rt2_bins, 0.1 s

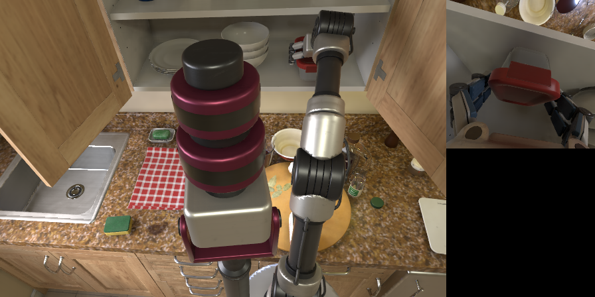R 626 -57 528, 71 0 -70, -1 100 -1, 107. Camera -223 103 1047, 66 11 -74, 9 -99 -7

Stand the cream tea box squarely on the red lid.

0 128 128 128 128 128 128 13
